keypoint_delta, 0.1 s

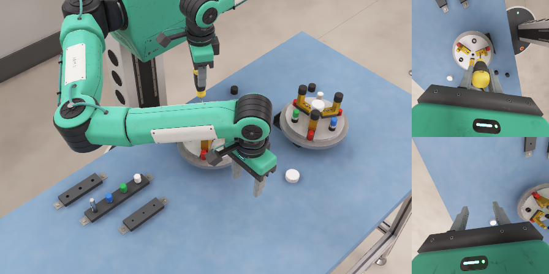R 89 893 659, 0 100 0, -66 0 75, 56. L -17 842 955, 0 100 2, -17 -2 99, 32. Base. Camera 1116, 0 75 66, 100 0 0

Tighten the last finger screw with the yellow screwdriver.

R500500500 L500499499497500463505499534 B500500500
